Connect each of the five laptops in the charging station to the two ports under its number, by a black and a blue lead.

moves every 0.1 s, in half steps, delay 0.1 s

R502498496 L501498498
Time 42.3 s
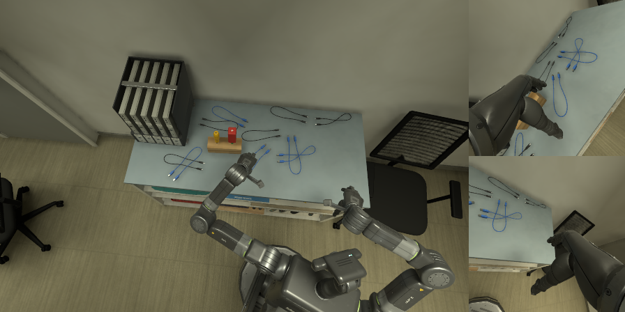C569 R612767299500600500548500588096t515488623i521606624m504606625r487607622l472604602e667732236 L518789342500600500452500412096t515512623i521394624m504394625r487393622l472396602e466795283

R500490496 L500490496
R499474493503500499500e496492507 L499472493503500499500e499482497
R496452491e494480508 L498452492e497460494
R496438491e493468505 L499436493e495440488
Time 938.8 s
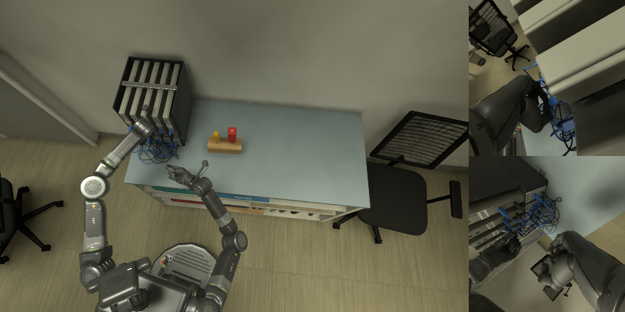C569 R417789346408473529486591539012t517528607i517566608m506543575r490540566l479539559e501811260 L392795387529594517596472493000t516463607i519450608m507454562r490457556l478459551e363746309

L499490502499502502500
hold
hold
hold
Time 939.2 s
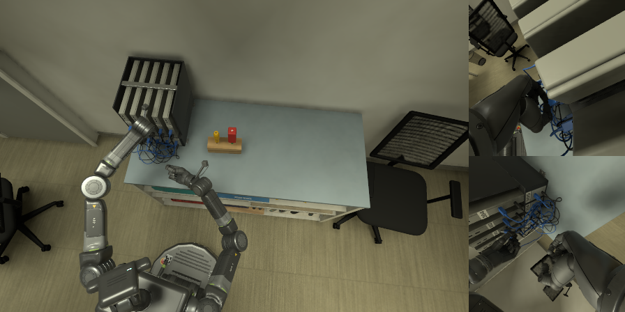C569 R417789346408473529486591539012t517528607i517566608m506543575r490540566l479539559e501811260 L393794388529594517596471493000t516463607i519450608m507454562r490457556l478459551e364746309

hold
hold
R496496500511500497500 L497490485
R490494502523500492500 L496488466
R482492504539500487500 L493474444e448470483
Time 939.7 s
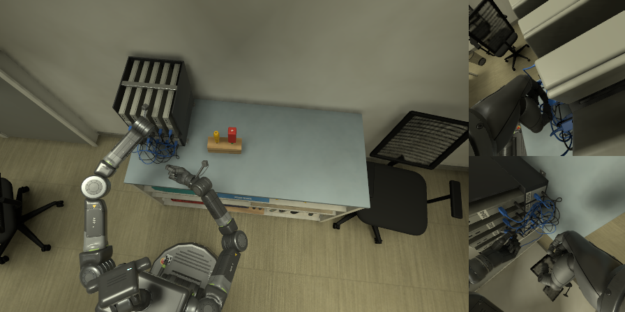C569 R417788346408473528487590543012t517528607i517566608m506543575r490540566l479539559e501811260 L393794386529594517596471493000t516463607i519450608m507454562r490457556l478459551e361745308

R478490504550500483500 L494460431500504500500e438464476
R477490506556500480500 L492450426503518490500e415466468
R476490507558500481500 L490452425507534479500e388480458
R475488509558500481500 L487466436512548470500
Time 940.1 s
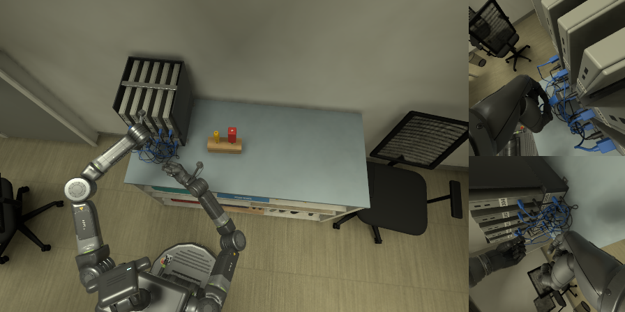C569 R412787348405477519497569573012t517528607i517566608m506543575r490540566l479539559e498812260 L391786373536592516593467482000t516463607i519450608m507454562r490457556l478459551e344738302

R473488508553500481500 L487482448513556464500
R481490506544502485500 L489494458514560462500
R488490505532502490500 L491494461515560460500
R496494500518500496500 L493496462515562460500t502488493i502511492
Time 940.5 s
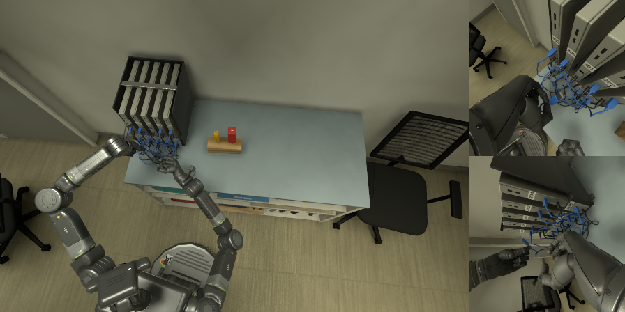C569 R407786349402482513504544590012t517528607i517566608m506543575r490540566l479539559e496813260 L390784363561579505569450447000t517463607i519450608m507454562r490457556l478459551e322746293

L493496462515562460500t503486492
L496498461515562460500
L506502460515558463500t502488494i502510493
L530510461512548468500t502487493i502511492e474532481
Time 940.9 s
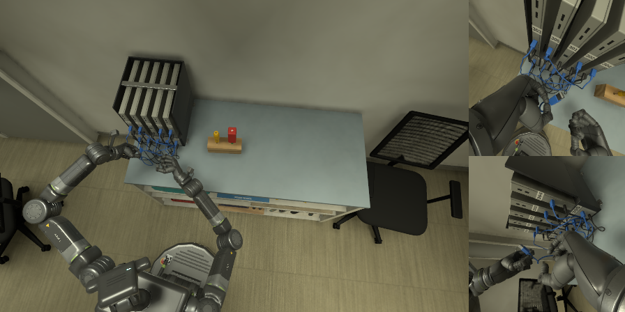C569 R407786349402482512504541591012t517528607i517566608m506543575r490540566l479539559e495813260 L389783356578561483528444422000t517463607i520450608m507454562r490457556l478459551e309756284

L556520464510536476500t502488494i502510493e493518496
L567524472505520487500t502492496i502507495e510506512
L560522480t502493496i502506496e516502517
L538510489
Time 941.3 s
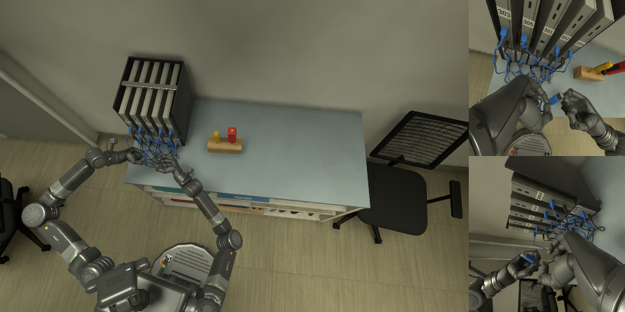C569 R407786349402482512504541591012t517528607i517566608m506543575r490540566l479539559e496813260 L399787350580553473508445417000t516463607i519450608m507454562r490457556l478459551e309758285

R499496497501500498500 L514504494500500500500i501506496
hold
L499498497
hold
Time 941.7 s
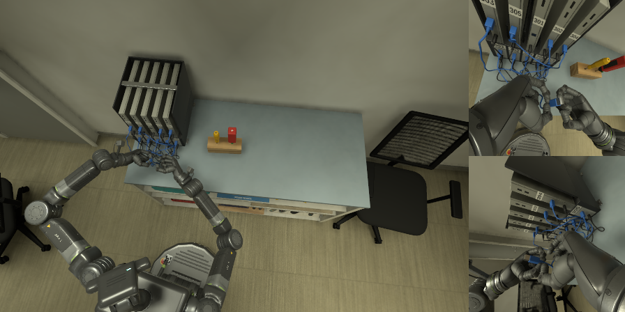C569 R407786349402483512504541591012t517528607i517566608m506543575r490540566l479539559e495812260 L402788350580553473508445417000t515462606i521450608m507454562r490457556l478459551e310758286

Lt503495497m500501502r500500501
Lt503494497
Lm500500501
hold
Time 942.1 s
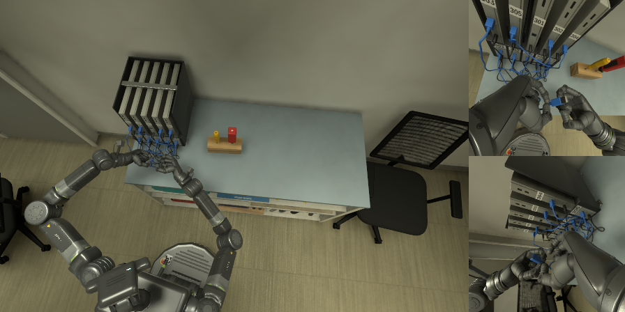C569 R407786349402483512504541591012t517528607i517566608m506543575r490540566l479539559e495812260 L402788350580553473508445417000t515462606i521450608m507455564r490457557l478459551e310758286

Lm500500499r500500499
hold
hold
hold
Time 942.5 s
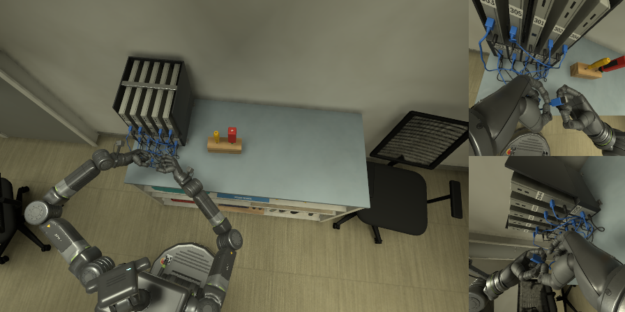C569 R407786349402483512504541591012t517528607i517566608m506543575r490540566l479539559e495812260 L402788350580553473508445417000t515462606i521450608m507455563r490457556l478459551e310758286

hold
hold
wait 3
L506504494494492490500
L510512490491486479500
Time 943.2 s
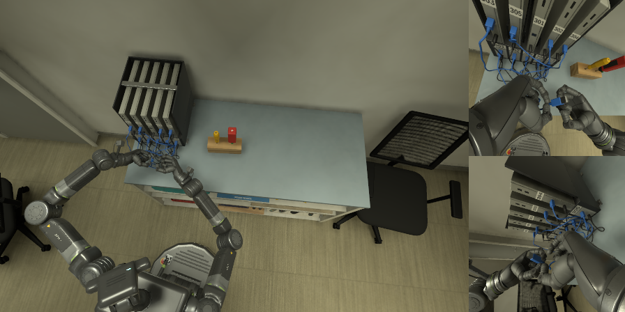C569 R407786349402483512504541591012t517528607i517566608m506543575r490540566l479539559e495812260 L402788349581552473508444418000t515462606i521450608m507455563r490457556l478459551e310759285

L512518486486480472500
L512518486486480472500
L512516486486480475500
L514516487488484476500
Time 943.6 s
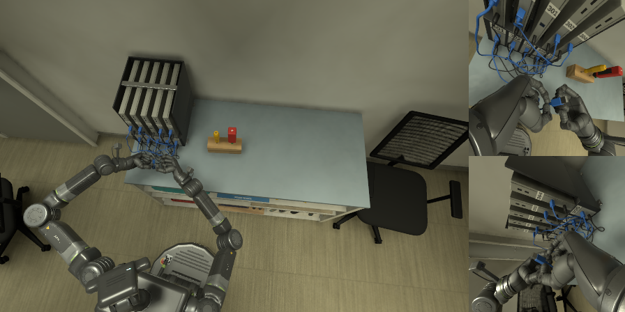C569 R407786349402483512504541591012t517528607i517566608m506543575r490540566l479539559e495812260 L405792347593532481508434425000t515462606i521450608m507455563r490457556l478459551e306763282

L517510489492490485500
L522506493
L521500495
L518500496
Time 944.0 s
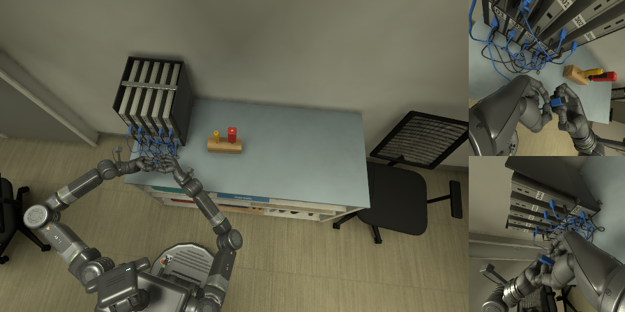C569 R407786349402483512504541591012t517528607i517566608m506543575r490540566l479539559e495812260 L409793347595527483506432427000t515462606i521450608m507455563r490457556l478459551e306764282

hold
L506498497
L502498496
hold
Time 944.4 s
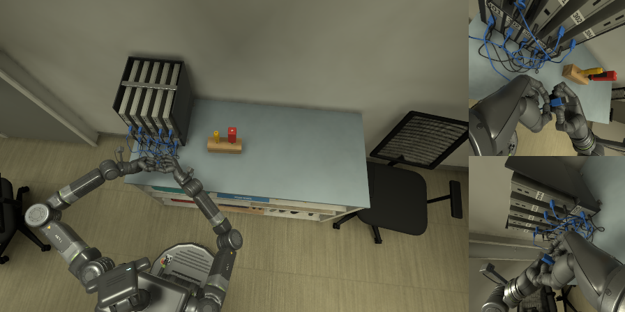C569 R407786349402483512504541591012t517528607i517566608m506543575r490540566l479539559e495812260 L410793347595527483506432427000t515462606i521450608m507455563r490457556l478459551e307764283

hold
Rt500505500i500495500
hold
Ri500495500
Ri501495500
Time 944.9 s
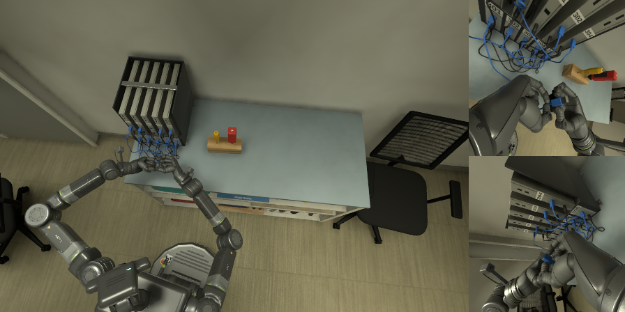C569 R407786349402483512504541591006t517532607i518562608m506543575r490540566l479539559e495812260 L410793346595527483506432427000t515462606i521450608m507455563r490457556l478459551e307764283

Rt500501500i501495500
Rt500502500i501495500
Rt500500499i500498499m500501499
Rt501505496i501494496m500500497r500501498l500501498
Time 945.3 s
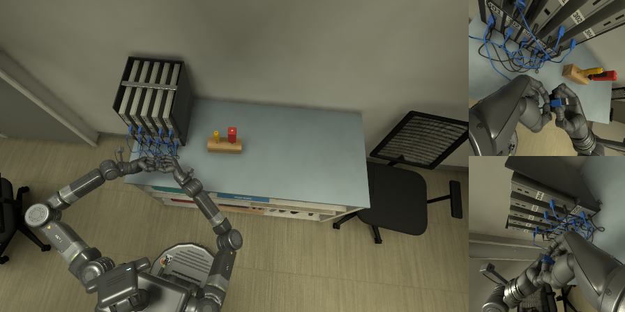C569 R407786349402483512504541591004t517532607i519559609m506543575r490540566l479539559e495812260 L409793346595527483506432427000t515462606i521450608m507455563r490457556l478459551e307764283

Rt502510494i502490494r500500497l500500497
Rt502511494i502490494m500500497l501500497
Rt501512494i502488494m500500497r500500497l501501497
Rt501512494m500500497r500500497l501501498
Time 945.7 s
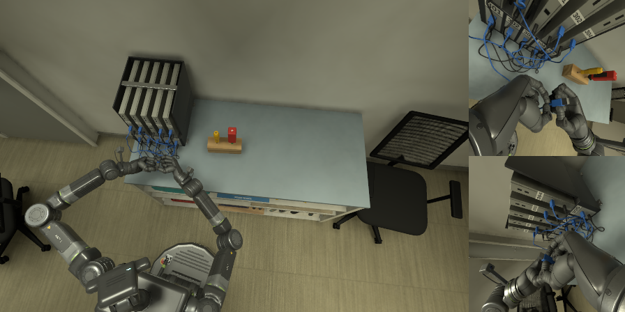C569 R407786349402483512504541591003t518533606i519558608m506543571r490540563l479539556e495812260 L409793347595527483506432427000t515462606i521450608m507455563r490457556l478459551e307764283

Rm500500497l500500498
Rm500500497r500500497l500500498
hold
Ri502488493m500500497r500501497l500501498
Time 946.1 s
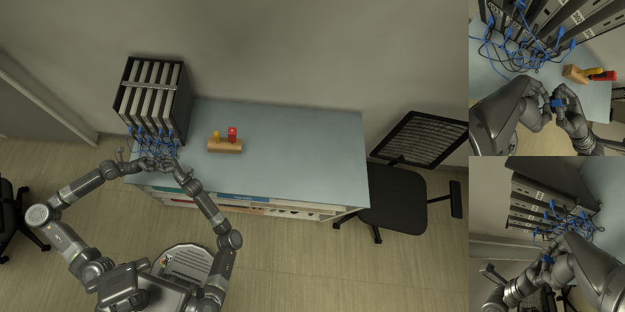C569 R407786349402483512504541591002t518533606i519558608m506543567r490540559l479540553e495812260 L409793347595527483506432427000t515462606i521450608m507455563r490457556l478459551e307764283

Lt502499499i499501498m500500502r500501502l501500501
Rm500500497r500501498l500501498 Lt502507500i498490499m500501506r500501503l501501503
Lt501512501i497482500m500503509r500502508l501502507
Lt501513501i497481501m500501508r500501505
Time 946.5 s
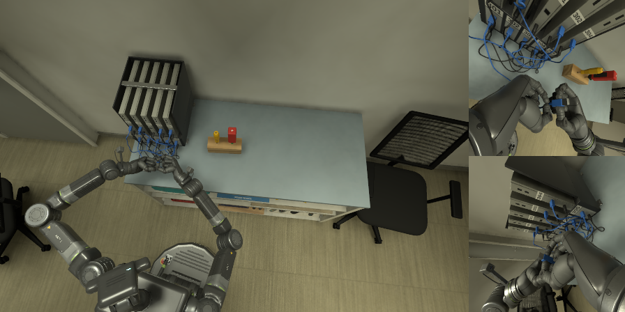C569 R407786349402483512504541591002t518533606i521557608m507543564r490541557l478541551e495812260 L409793347595527483506432427008t517470607i518437608m507457570r490459561l479460556e307764283

Rm500501499r499501499l500501499 Lt500510500m499500506
Lt500504500i499496500r500500502l500500502
Lr500500502l500500502
Lr500500502
Lr500500502
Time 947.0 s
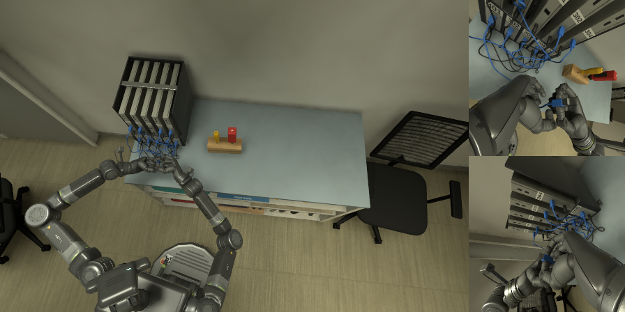C569 R407786349402483512504541591003t518533607i521557608m506544563r490542556l478542551e495812260 L409793347595527483506432427018t517476607i517430608m506457574r490459566l478461560e307764283

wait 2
L499496497
L492494498
R502498496499500502500 L482492500
R501498498494500506500 L474490502
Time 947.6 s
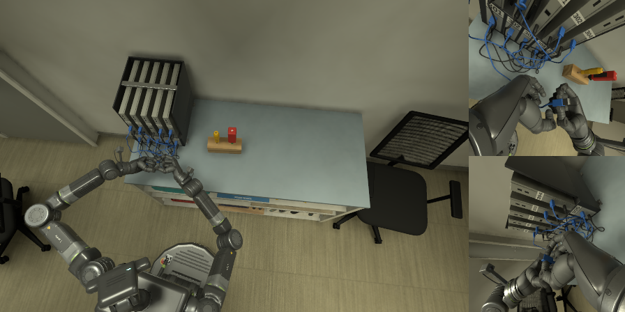C569 R407786349402483512504541591003t518533607i521557608m506544563r490542556l478542551e495812260 L407793347595527483506432427018t517476607i517430608m506457574r490459566l478461560e306764282

R499498502487502511500 L474490502500498500500
R497500505477502517500e489502503 L481490501496494498500
R499502506471502521500t502512493m500501500r500501500 L490492502493490496500
R499502506469500524500 L495494502489486494500
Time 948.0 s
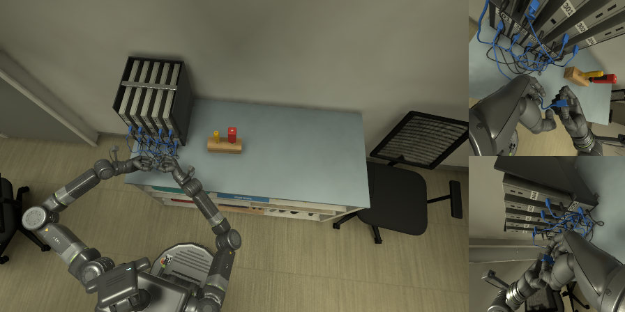C569 R407786351405474516499555584003t518533606i521558608m506545563r490542556l478542551e494813260 L404791348596525487509430429018t517476607i517430608m506457574r490459566l478461560e304764280

R499502506468500526500 L497494501489484494500
R497502505468502526500e489498503 L496492500489484494500e495492493
R498502508466502525500e499490506 L496492500491486495500
R499500506466502525500e499488506 L496492500491486495500
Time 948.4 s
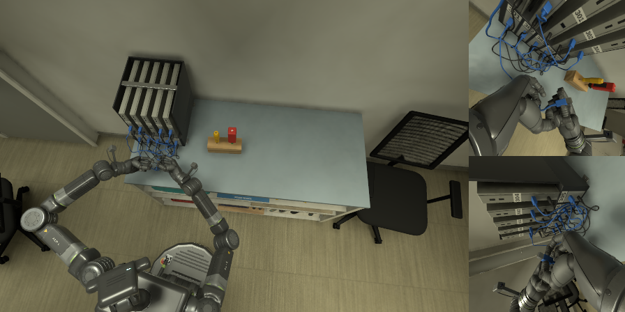C569 R406786353410463523491569572003t518533606i521558608m506545563r490543556l478542551e492813261 L403790349598521494512425435018t517476607i517430608m506457574r490459566l478461560e303763279

R499502506469502524500e499490506 L497494501491486495500
R497502505472502523500e501488507 L497492501489484494500
R499500506476500519500 L497494501489486494500
R501498503484500512500 L498494499493490496500
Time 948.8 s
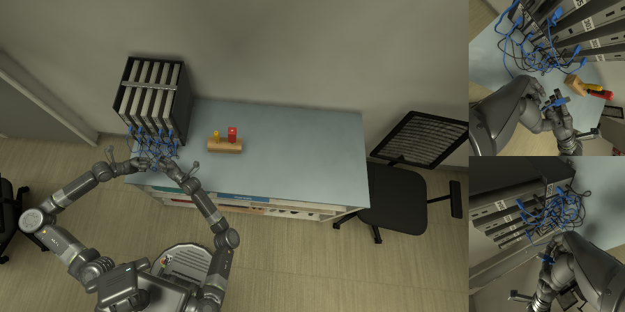C569 R406787355417455532479580556003t518533606i521558608m506545563r490543556l478542551e492811262 L402790350598517503516420442018t517476607i517430608m506457574r490459566l478461560e303763278

hold
hold
hold
L516500500498508492500
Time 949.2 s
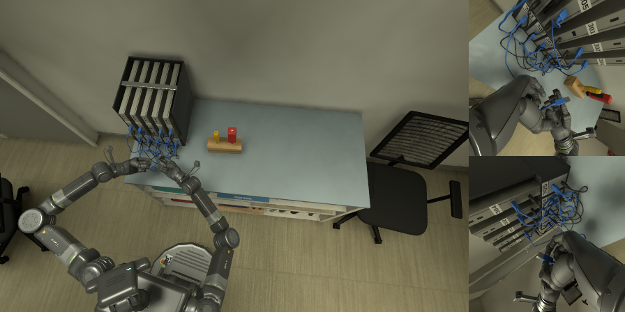C569 R406787355417455533478581555003t518533606i521558608m506545563r490543556l478542551e492812262 L402789350598517504516420443018t517476607i517430608m506457574r490459566l478461560e303763278

Rt503512494i500488493 L530504503495514488500
L538504502495514488500
L534502500
L525500495
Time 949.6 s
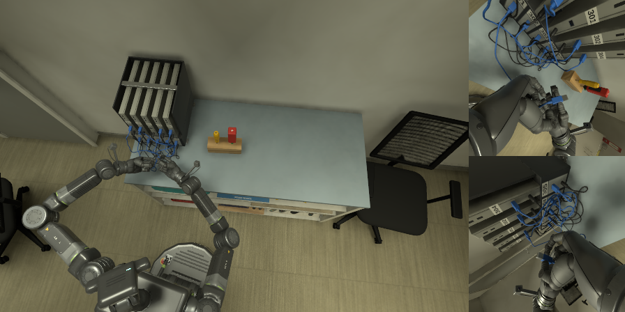C569 R406787355417455533478581555003t519533607i523557608m506545563r490543556l478542551e492812262 L408790350599510497507417444018t517476607i517430608m506457574r490459566l478461560e306764282

Rt502513493i498487492 L516498495
hold
hold
Ri502490494
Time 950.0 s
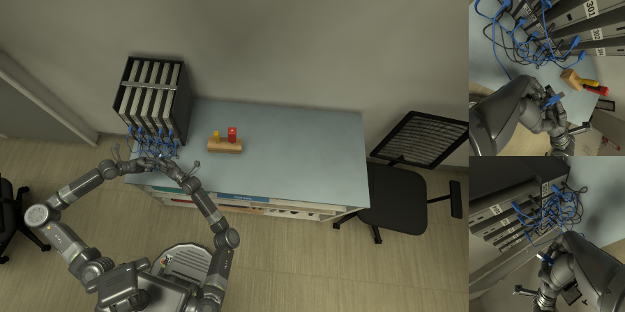C569 R406787355417455533478581555003t520533606i518557608m506545563r490543556l478542551e492812262 L409790350599510497507417444018t517476607i517430608m506457574r490459566l478461560e306763282

hold
hold
Li500499500
hold
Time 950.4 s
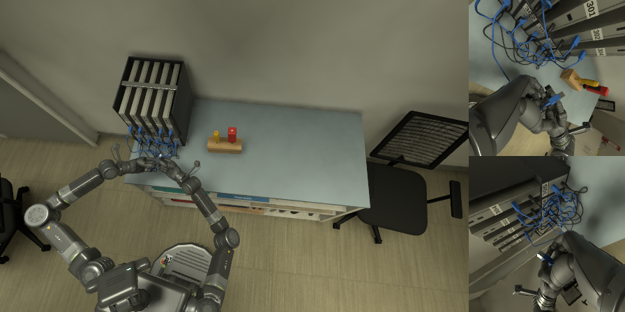C569 R406787355417455533478581555003t520534606i518557608m506545563r490543556l478542551e492811262 L409790350599510497507417444018t517476607i517430607m506457574r490459566l478461560e306763282

hold
hold
hold
hold
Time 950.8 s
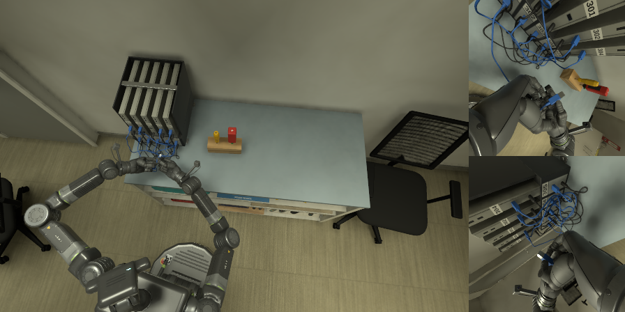C569 R406787355417455533478581555003t521534606i518557608m506545563r490543556l478542551e492811262 L409790350599510497507417444018t517476607i517430607m506457574r490459566l478461560e306763282

hold
Li500499501
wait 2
Rt499512494i502489494
hold
Li499500501
hold
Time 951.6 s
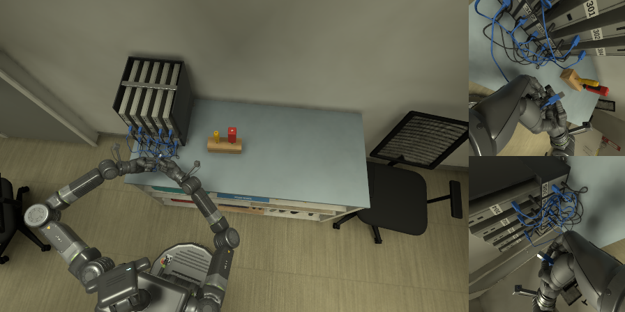C569 R406787355417455533478581555003t520534606i518557608m506545563r490543556l478542551e492811262 L409790350599511497507417444018t517476607i517430607m506457574r490459566l478461560e306763282

hold
hold
hold
Li499499501
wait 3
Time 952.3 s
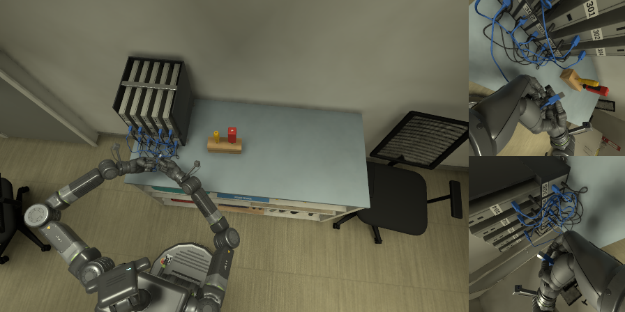C569 R406787355417455533478581555003t519534606i518557608m506545563r490543556l478542551e492811262 L409790350599511497507417444018t517476607i517430608m506457574r490459566l478461560e306763282

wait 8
Li500499501
hold
hold
hold
hold
hold
hold
L506496497t501495499i501505500
Rt499512494i503488493 L509496496
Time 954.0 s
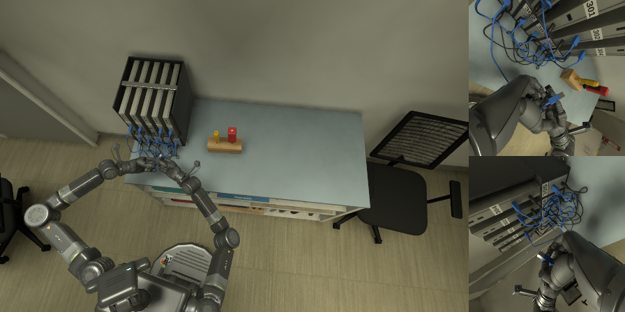C569 R406787355417455533478581555003t519534606i518557608m506545563r490543556l478542551e492811262 L409790350599511497507417444017t517475607i517431608m506457574r490459566l478461560e306763282

L510494494i501505500
L508494493i500503500
Lt500499500
Lt500499500
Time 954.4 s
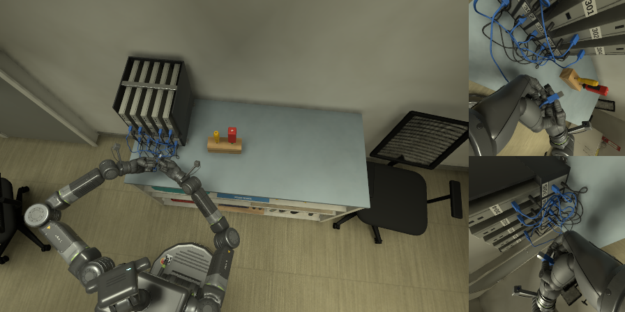C569 R406787355417455533478581555002t518534606i518557608m506545563r490543556l478542551e492811262 L410790350599511497507418444009t517471606i518436607m506457574r490459566l478461560e307763283

Lt500501500i500502500
Lt501496498i501506498m500500498r500500498l500500498
Lt500499500i500501500m501500500r500501500l501500500
Lt500495499i500504499m500500499r500500499l501500499
Lt499501501i499498501m500500501r500500501l500500501
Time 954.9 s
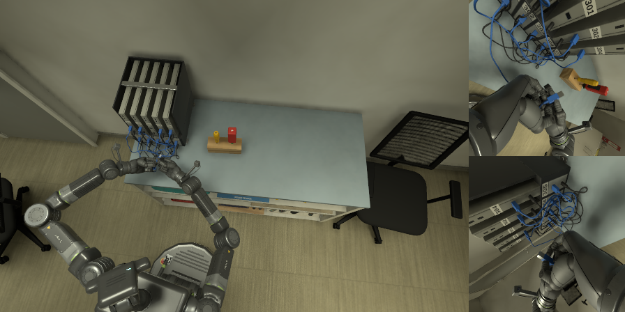C569 R406787355417455533478581555002t518534606i518557608m507545562r490543556l478542551e492811262 L410790350599511497507418444006t517468606i518438607m506457573r490460565l479461559e307763283

Lt500501501r500500501
hold
Lr500500501
Lt500499500i500500501
Lt500495500i500504501
hold
Li501505500
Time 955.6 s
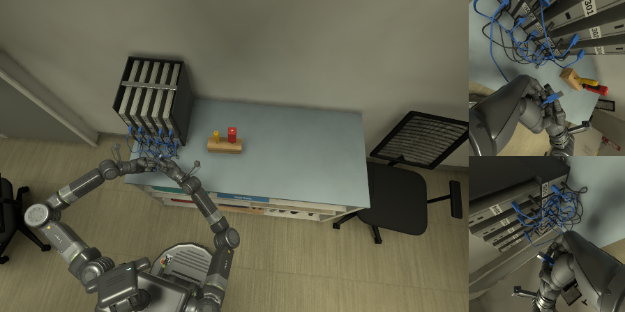C569 R406787355417455533478581555002t518534606i518557608m507545562r490543556l478542551e492811262 L410790350599511497507418444005t518467606i518437608m506457574r490460566l478461560e307763283

Li501506499
Lt500499500i501506499
Lt500499500
Lt500498500i500500499
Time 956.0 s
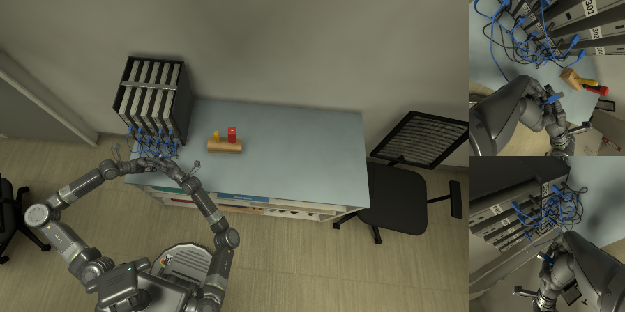C569 R406787355417455533478581555002t518534606i518557608m507545562r490543556l478542551e492811262 L410790350599511497507417444000t518464607i518441609m506457574r490460566l478461560e307763283

Lt500500499i500504498r500500499
Rt499511495 Lt500495496i501508496m500499498r500500497l501500498
Lt501491494i502512494m500500497
Li502512494m500500497r500500497l501500497
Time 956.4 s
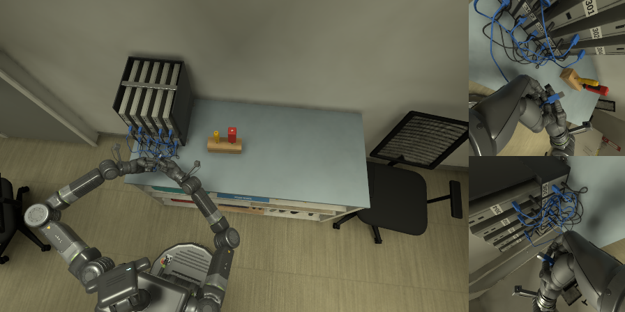C569 R406787355417455533478581555003t518534606i518557608m506545562r490543556l478542551e492811262 L410790349599511497507417444000t518461604i519445606m506457571r490460564l479461558e307763283

Lt501492496m500500497r500500497
Lm500500497r500500497l501500498
Lt501492496m500500497r500500497l500500498
Li502509496m500500497r500500497l500500498
Lt501492496m500500497l500500498
